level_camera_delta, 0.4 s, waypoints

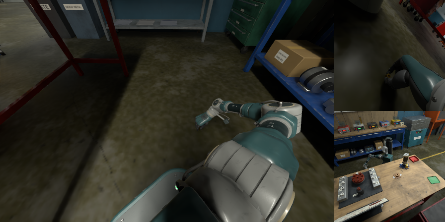R 236 707 420, 0 100 0, -94 0 -34, 0, tips 15 37 124, 16 59 126, 7 44 65, -10 41 57, -21 40 52. Base. Head -38 50. Camera 750, 0 77 64, 100 0 0

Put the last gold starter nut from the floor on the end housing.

R499487501t501511496i502488496m500501498r499503498l500501499 B500501500 E501500
